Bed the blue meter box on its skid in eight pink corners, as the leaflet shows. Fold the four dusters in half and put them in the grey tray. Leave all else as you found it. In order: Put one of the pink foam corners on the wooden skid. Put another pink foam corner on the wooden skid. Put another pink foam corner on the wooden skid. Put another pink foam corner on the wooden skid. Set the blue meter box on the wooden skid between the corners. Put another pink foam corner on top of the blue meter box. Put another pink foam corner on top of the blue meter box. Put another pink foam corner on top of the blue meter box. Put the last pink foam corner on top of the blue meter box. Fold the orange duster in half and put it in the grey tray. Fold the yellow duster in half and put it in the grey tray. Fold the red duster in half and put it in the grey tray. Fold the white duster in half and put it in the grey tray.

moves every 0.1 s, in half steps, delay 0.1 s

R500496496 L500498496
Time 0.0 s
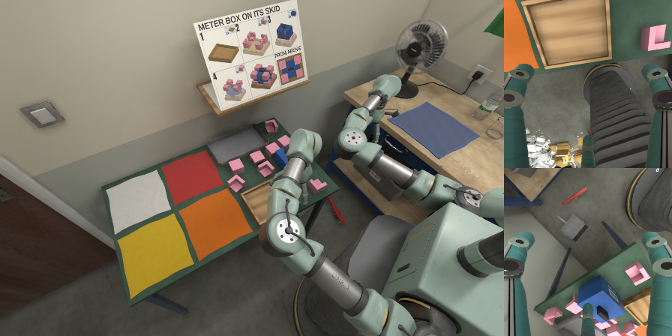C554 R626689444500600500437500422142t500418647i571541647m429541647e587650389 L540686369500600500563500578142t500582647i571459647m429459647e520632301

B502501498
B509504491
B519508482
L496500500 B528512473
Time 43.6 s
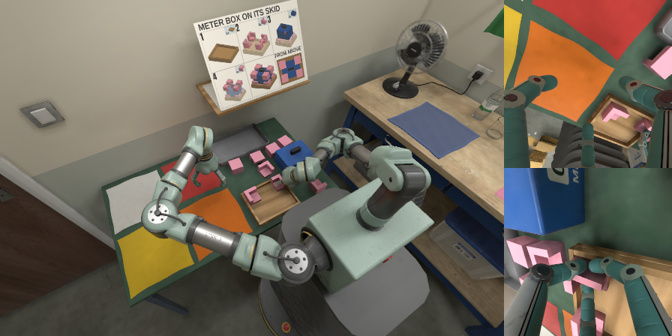C554 R538731404476588541495541409010t500489645i509505644m484509647e601689429 L459700386501600500501500600089t500553646i546474647m455474647e441648318

hold
hold
Ri497498498
hold
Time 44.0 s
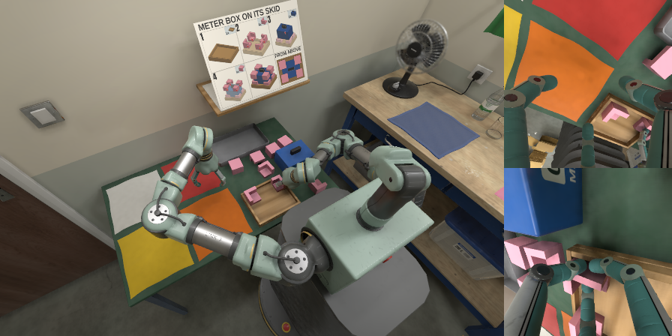C554 R538732404476588541495541409010t500489645i509505644m484509647e601690429 L459700386501600500501500600089t500553646i546474647m455474647e441648318

hold
Rt500502499i498500499m509495496
Rt500496500i503503501m504498498
Rt500490501i508507502m498501499
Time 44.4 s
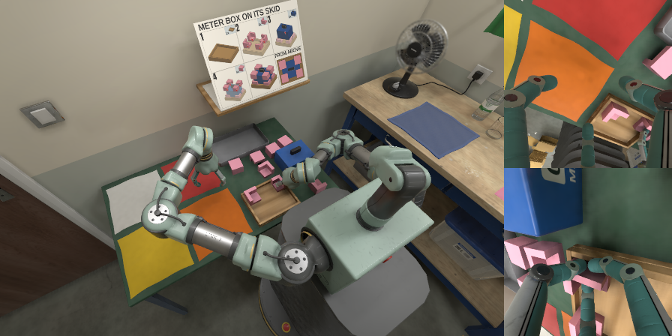C554 R538732404476588541495541409010t500489645i510504644m484509647e601690429 L459700386501600500501500600089t500553646i546474647m455474647e441648318

Rt500489502i510508503m496503500
Rt500490501i509508502m495503500
Rt500496501i509507503
Ri509507502m499501500
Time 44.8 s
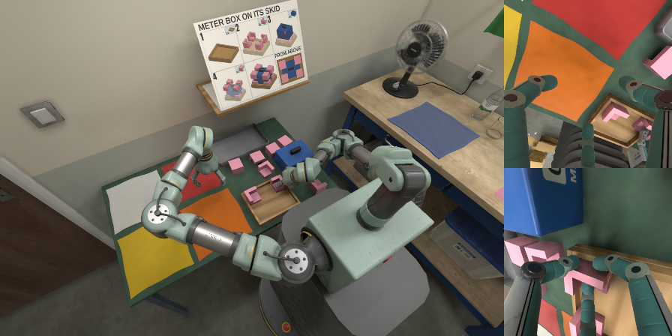C554 R538732404476588541495541409026t500477646i516508645m480511646e601690429 L459700386501600500501500600089t500553646i546474647m455474647e441648318

Rt500501500i509507503
Ri509507503
hold
R503502499i509507504
Ri509507504
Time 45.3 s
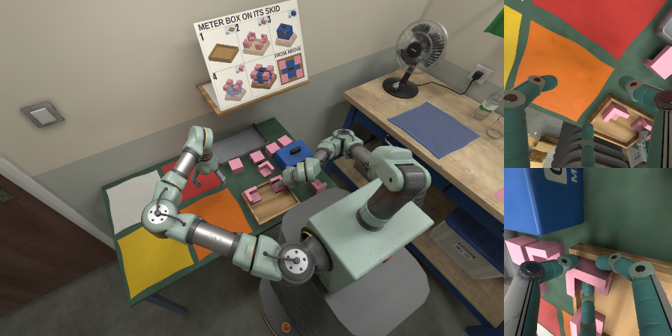C554 R538731404476588541495541409029t500477647i518510645m480512646e601689429 L459700386500600500501500600089t500553646i546474647m455474647e441648318

Ri509507504
Ri509507504
R504502497i510507504
R504492497
R505480494i511508504
R507462490i510508504e487462509
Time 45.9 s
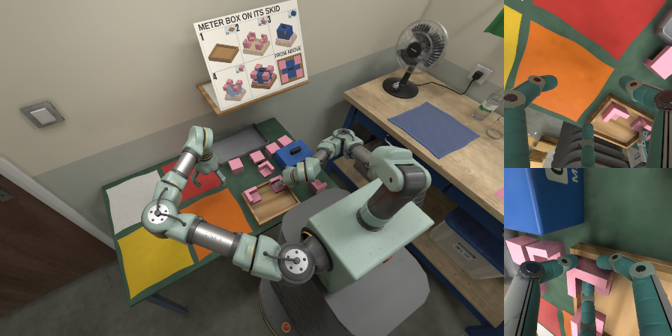C554 R538731404476588541495541409031t500477647i521512647m480512646e600688429 L459700386501600500501500600089t500553646i546474647m455474647e441648318

R508444488t500499500m499500500e482442514
R509432487498502499500i498498499e480426514
R513430486496506500500t500498500i494495497m498501500
R520446490491514500500i494495497
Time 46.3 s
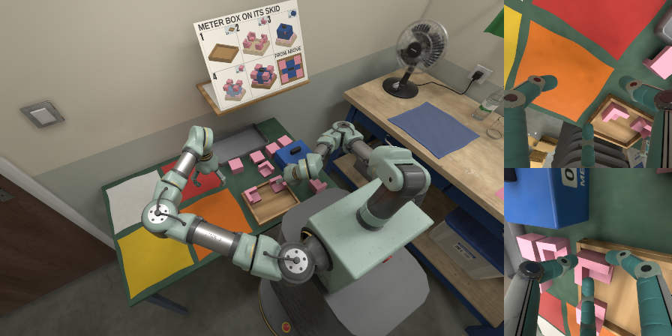C554 R539721403477588541495540409037t500476647i527517649m479512646e597674432 L459699386500600500501500600089t500553646i546474647m455474647e441648318

R528464493488520501500t500498500m498501500
R535480497484524501500
R538486501484528501500t500498500i501500500m498501500
R538490499482530500500
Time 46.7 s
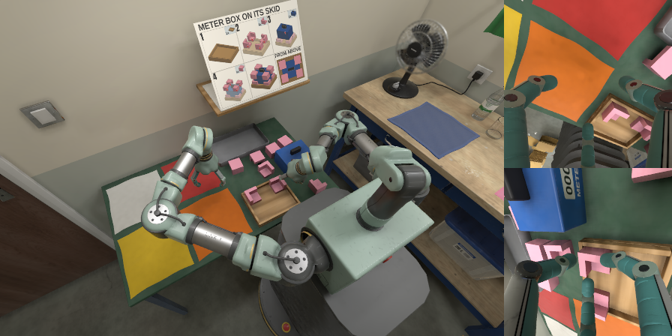C554 R544715401481591536483533407036t500474647i523514647m477513646e600666434 L459700386501600500501500600089t500553646i546474647m455474647e441648318

R538492499482530500500t500498500i502501500m498501500
R538492499481528502500
R538492501481528502500t500498500i502501500m498501500e546504507
R538490501481528502500t500498500
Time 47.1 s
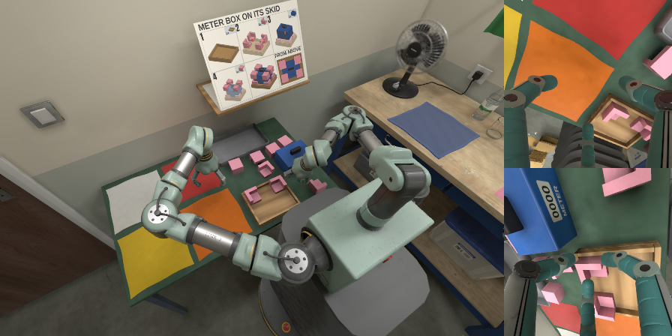C554 R550714401486595529466523409040t500472647i525514647m475514646e607663436 L459700386501600500501500600089t500553646i546474647m455474647e441648318

R538492501482530500500t500498500i502501500m498501500
R538494499482530500500
R538496501482530500500t500498500
R536500500482530500500t500499500
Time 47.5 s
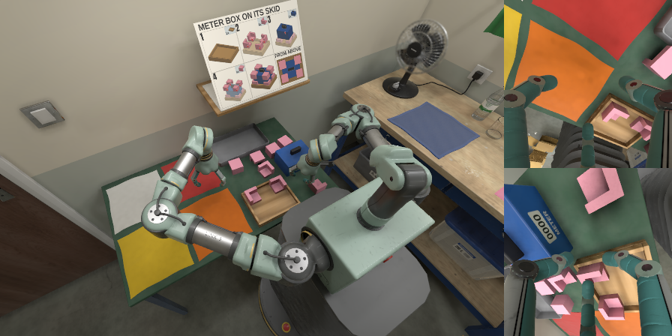C554 R557713401490598520449512415045t500470647i526515647m474515646e615662437 L459700386500600500501500600089t500553646i546474647m455474647e441648318

R536506500485530499500
R534512499486530497500
R532518498487530496500
R532520498487532496500e533524496
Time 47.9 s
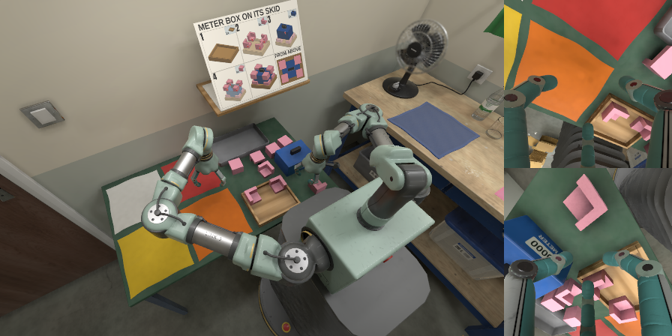C554 R563715401494599512434505425045t500469647i527515647m473515647e622663437 L459700386500600500501500600089t500553646i546474647m455474647e441648318

R532520498488532497500e533524496
R530518499490530497500
R527516500490526497500
R522512500491522496500
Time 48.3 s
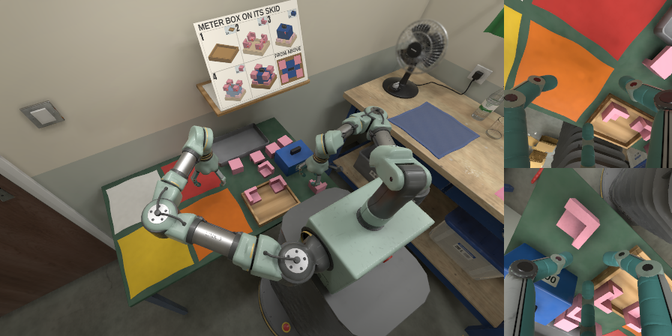C554 R569719401498600505421501439045t500469647i527515647m473515647e628666436 L459700386500600500501500600089t500553646i546474647m455474647e441648318

R519510498493518496500
R514508498495514497500
R510506498
R507502499498506499500
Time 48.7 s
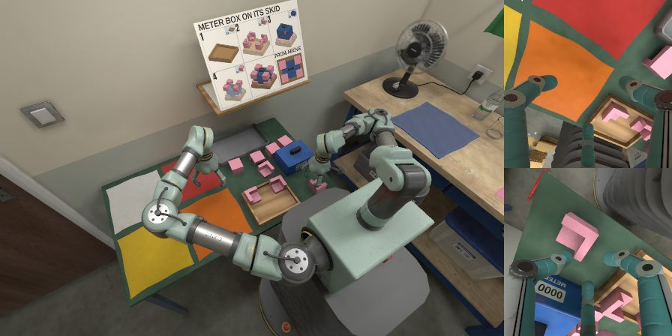C554 R572721401500600501414501448045t500469647i527515647m473515647e632667436 L459699386500600500501500600089t500553646i546474647m455474647e441648318

hold
hold
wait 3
R499498497
hold
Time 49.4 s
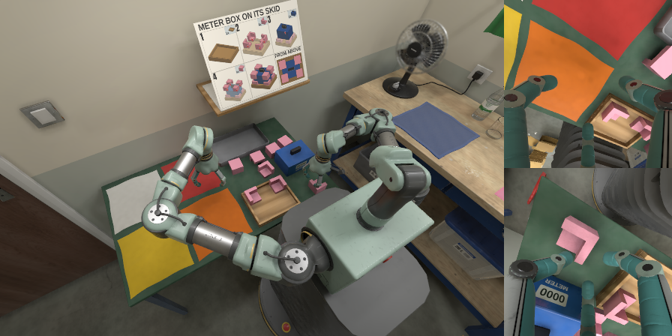C554 R572721401501600500414501450045t500469647i527515647m473515647e632667436 L459700386500600500501500600089t500553646i546474647m455474647e441648318

hold
hold
R500508500
R502520501
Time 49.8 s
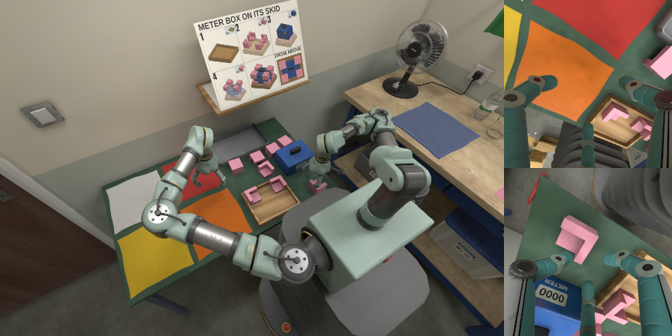C554 R572722401501600500414501450045t500469647i527515647m473515647e632668436 L459700386500600500501500600089t500553646i546474647m455474647e441648318

R503536499
R503544499499498502500
R503548499
R502544501
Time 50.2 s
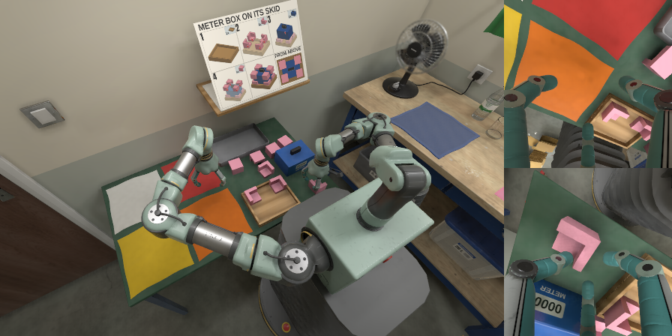C554 R572729401500600499414500449045t500469647i527515647m473515647e633675435 L459700386500600500501500600089t500553646i546474647m455474647e441648318

R503534499502500501500
R501524498
R501512498
hold
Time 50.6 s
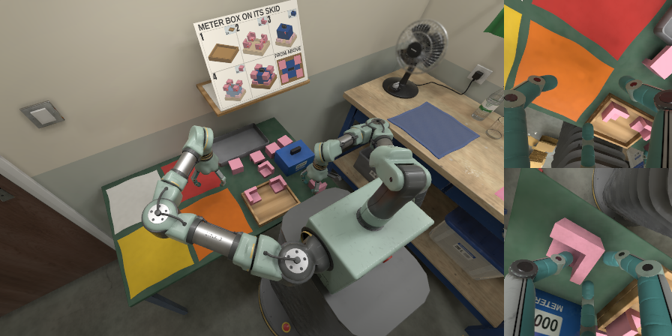C554 R572735401500600500414500449045t500469647i527515647m473515647e634679434 L459700386500600500501500600089t500553646i546474647m455474647e441648318

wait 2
Rt500505500i496497500m504498500
hold
Rt500505500i495497500m504498500
Rt500505500i495498500m504498500
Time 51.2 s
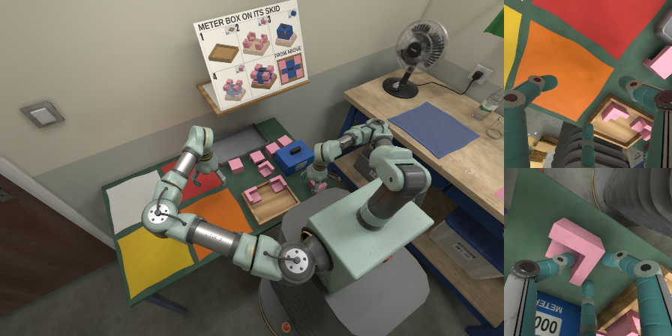C554 R572735401500600500414500449038t500473647i524513647m476514647e634679434 L459700386500600500501500600089t500553646i546474647m455474647e441648318

Rt500505500i495498500m504498500
Rt500505500i495498500m504498500
Rt500505500i495497500m504497500
Rt500505500i495497500m504497500
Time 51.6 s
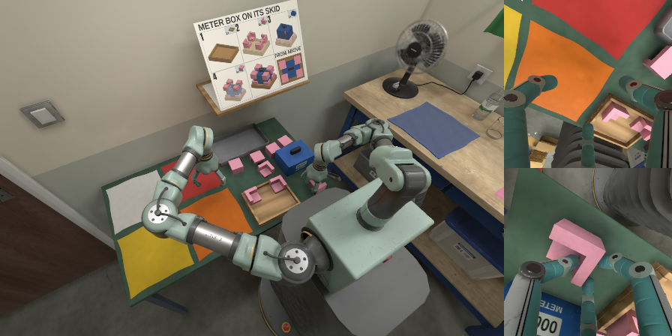C554 R572735401500600500414500449027t500479647i518511647m481511647e634679434 L459700386500600500501500600089t500553646i546474647m455474647e441648318

Rt500503500i495497500m504497500
Rt500499500i500499500m505497500
Rt500499499m505497499
Rm506496499
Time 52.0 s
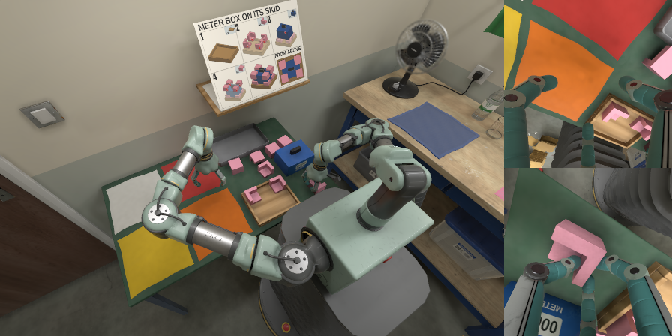C554 R572735401500600500414500449022t500480647i515510647m484510647e634679434 L459700386500600500501500600089t500553646i546474647m455474647e441648318

Rm505496499
Ri498499499m501499499
Rt500505498i494496497m503497497
Rt500509497i490494495m507495496
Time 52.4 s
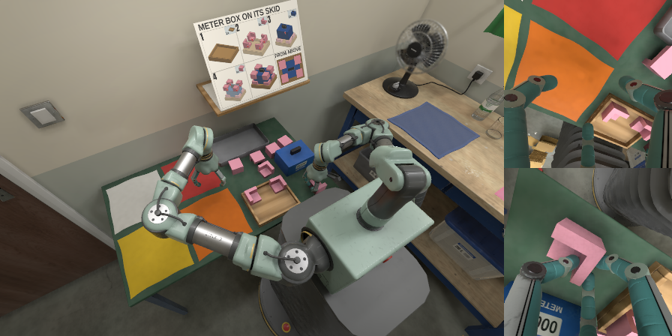C554 R572735401500600500414500449020t500479647i515509647m488508647e634679434 L459700386500600500501500600089t500553646i546474647m455474647e441648318

Rt500508497i492495496
Ri496496498m505495497
Ri500496499m501495498
Ri501496500m500495499
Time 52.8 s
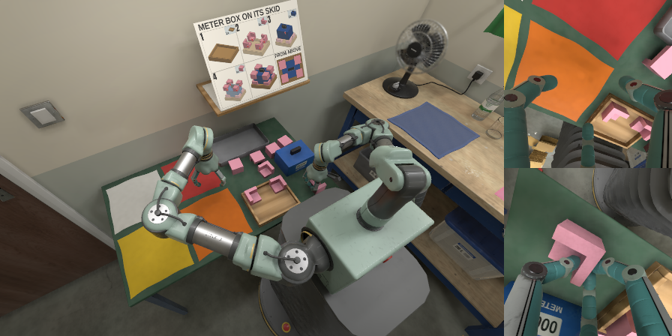C554 R572735401500600500414500449012t500480646i509507644m492507645e634679434 L459700386500600500501500600089t500553646i546474647m455474647e441648318

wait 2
R501488498e500502500
R501476498
R499458497t500508497i501496500m499495499
R495444496
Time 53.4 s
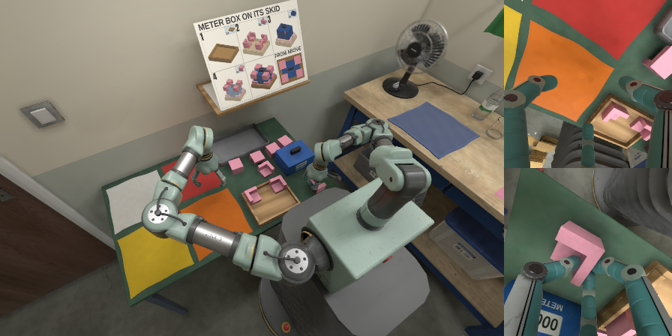C554 R572733401500600500414500449012t500480646i510506645m492506645e633677434 L459699386500600500501500600089t500553646i546474647m455474647e441648318

R484438488
R469444481
R449460468
R431478459500502500500t500507497i502496499m499495499e401486503
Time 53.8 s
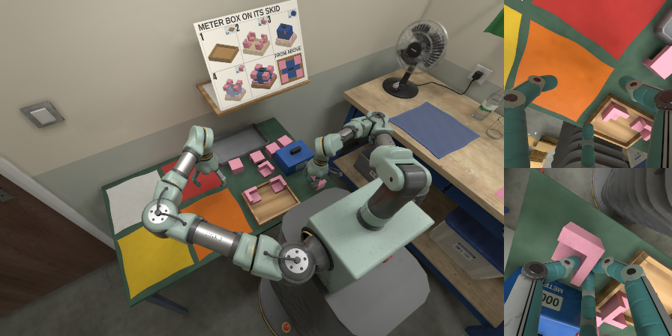C554 R568723399500600500414500449011t500481646i510506645m491506645e625668436 L459699386500600500501500600089t500553646i546474647m455474647e441648318

R419492452
R415496450
R416496448
R416496448
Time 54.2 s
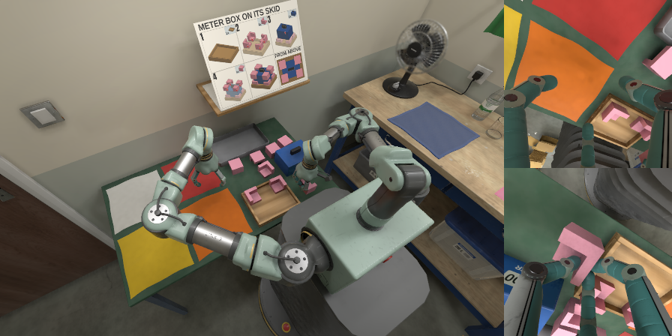C554 R553721391500600500414500450011t500481646i510506644m491506644e604666435 L459700386500600500501500600089t500553646i546474647m455474647e441648318

R416498448499502502500e400502473
R415498450e406506470
R417498451e408506464
R417496451e412502461
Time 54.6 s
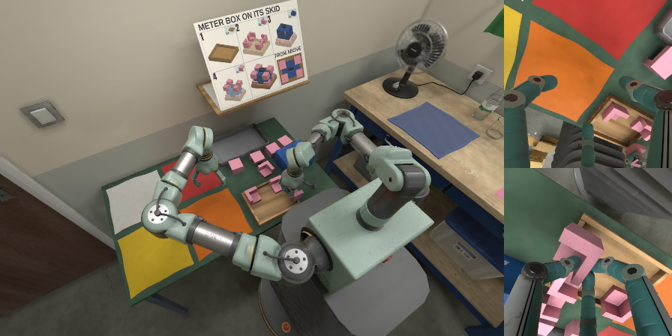C554 R538721382500600500413500451011t500481646i510506644m491505644e586665429 L459700386500600500501500600089t500553646i546474647m455474647e441648318

R417496451e413504455
R415496450500502500500e418508453
R417496451
R419496452
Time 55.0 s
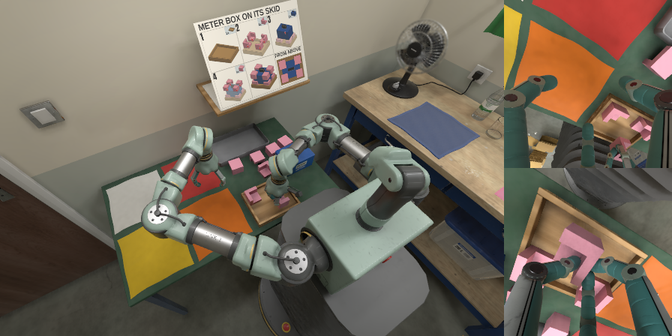C554 R522721373500600500413500451011t500481646i510506644m491505644e570665421 L459699386500600500501500600089t500553646i546474647m455474647e441648318

R428498456
R437500460
R456506472e462520464
R471514481501502503500e478526476
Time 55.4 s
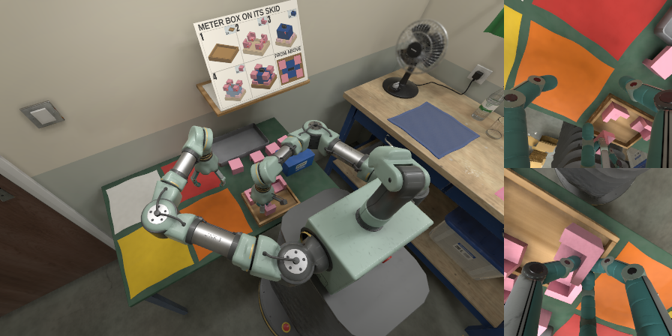C554 R509721365501600500413501451011t500481646i510506644m491505644e559665412 L459700386501600500501500600089t500553646i546474647m455474647e441648318

R487518491
R495518496
hold
hold
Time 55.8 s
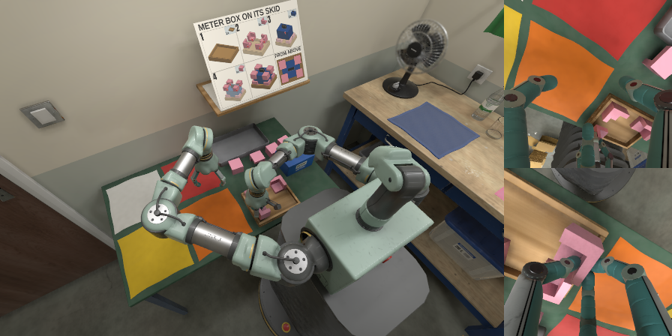C554 R506725363500600500412500452011t500481646i510506644m491505644e558669410 L459700386500600500501500600089t500553646i546474647m455474647e441648319

hold
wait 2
R504498500
hold
R504498500
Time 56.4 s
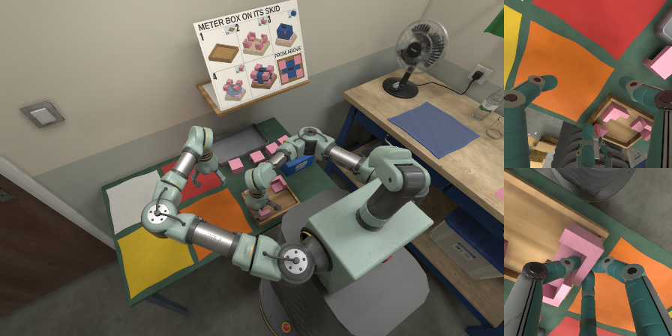C554 R506725364500600500412500452011t500481646i510506644m491505644e558669410 L459700386501600500501500600089t500553646i546474647m455474647e441648318

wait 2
R503498499
R503504499
R503508499
R503512499
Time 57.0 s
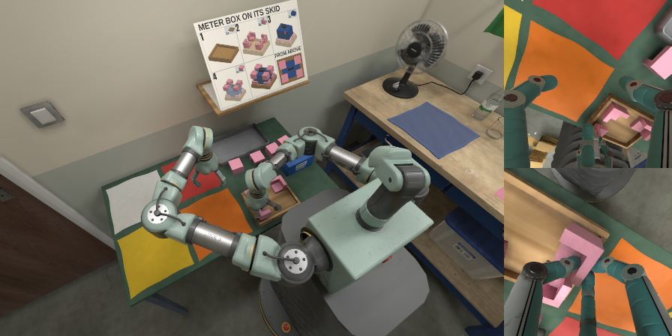C554 R506726364500600500412500452011t500481646i510506644m491505644e558670410 L459700386501600500501500600089t500553646i546474647m455474647e441648318

R502510501
R503512499
R503510499
R503512499498498499500
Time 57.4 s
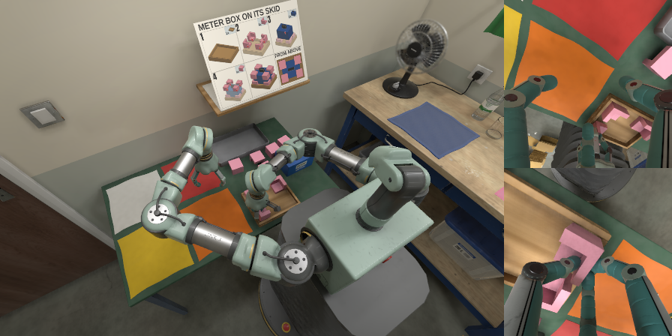C554 R506728364500600500412500452011t500481646i510506644m491505644e558672410 L459700386501600500501500600089t500553646i546474647m455474647e441648318

R503510499
R504510500
R503508499
R503506499
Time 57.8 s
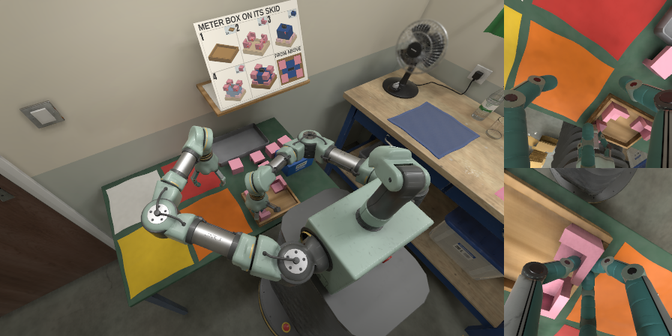C554 R506731364500600500413500451011t500481646i510506644m491505644e559674410 L459700386501600500501500600089t500553646i546474647m455474647e441648318

hold
hold
hold
Rt500506498i501498501m499497500
Rt500502499i500499500m500499500
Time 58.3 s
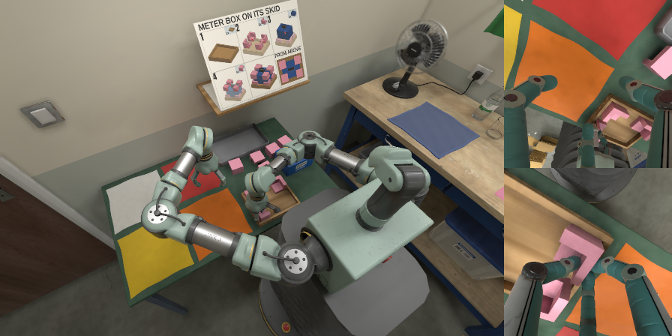C554 R506731364500600500413500451011t500481646i510506644m491505644e559674410 L459700386501600500501500600089t500553646i546474647m455474647e441648318

Rt500499500i501500500m499500500
Rt500498500i502501500m498501500
Rt500497500i504502500m496502500
Rt500496500i505502500m495502500
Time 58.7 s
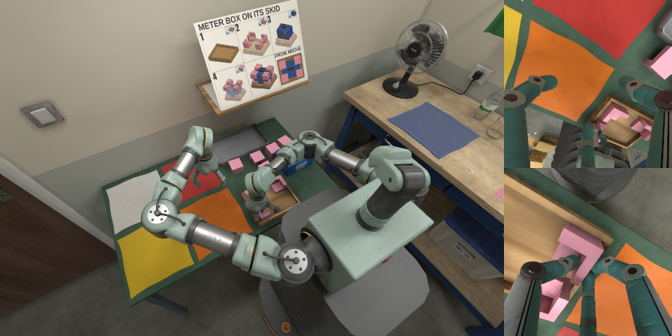C554 R506731364500600500413500451015t500478647i511507644m490507645e559674410 L459700386501600500501500600089t500553646i546474647m455474647e441648318

Rt500491500i511506501m487507501
Rt500493500i511506502
Rt500497500i509505502m490505502
Ri505503501m495503501
